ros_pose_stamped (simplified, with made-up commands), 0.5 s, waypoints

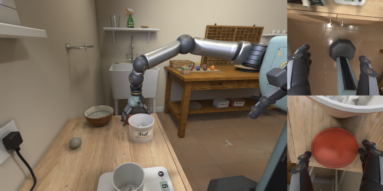R 661 -298 14, 0 -1 -100, 97 26 0, 126, tips 0 -75 144, 23 77 145, 0 69 145, -23 78 145. L 393 181 249, 0 0 -100, 0 -100 0, 126, tips 0 76 145, 23 -74 147, 0 -74 147, -23 -74 147. Camera 717 367 413, -13 -92 -36, -99 14 1
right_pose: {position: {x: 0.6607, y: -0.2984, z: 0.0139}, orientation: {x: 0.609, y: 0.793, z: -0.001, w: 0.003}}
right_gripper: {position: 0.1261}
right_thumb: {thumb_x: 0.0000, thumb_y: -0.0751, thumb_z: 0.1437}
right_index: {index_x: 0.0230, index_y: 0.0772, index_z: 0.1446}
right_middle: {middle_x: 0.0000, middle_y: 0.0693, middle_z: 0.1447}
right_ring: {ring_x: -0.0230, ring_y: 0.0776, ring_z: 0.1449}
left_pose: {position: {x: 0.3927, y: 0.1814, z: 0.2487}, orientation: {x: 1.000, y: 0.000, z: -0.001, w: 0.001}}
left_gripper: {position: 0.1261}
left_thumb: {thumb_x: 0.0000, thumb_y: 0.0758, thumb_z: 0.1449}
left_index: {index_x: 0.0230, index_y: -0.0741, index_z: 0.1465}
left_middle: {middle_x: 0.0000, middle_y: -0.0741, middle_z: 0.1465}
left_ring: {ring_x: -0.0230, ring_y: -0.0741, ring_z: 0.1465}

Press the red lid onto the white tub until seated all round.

right_pose: {position: {x: 0.6594, y: -0.2988, z: 0.0111}, orientation: {x: 0.609, y: 0.793, z: -0.006, w: 0.001}}
right_gripper: {position: 0.1070}
right_thumb: {thumb_x: 0.0000, thumb_y: -0.0662, thumb_z: 0.1469}
right_index: {index_x: 0.0230, index_y: 0.0742, index_z: 0.1466}
right_middle: {middle_x: 0.0000, middle_y: 0.0605, middle_z: 0.1478}
right_ring: {ring_x: -0.0230, ring_y: 0.0727, ring_z: 0.1469}
left_pose: {position: {x: 0.3929, y: 0.1815, z: 0.2488}, orientation: {x: 1.000, y: 0.000, z: -0.002, w: 0.001}}
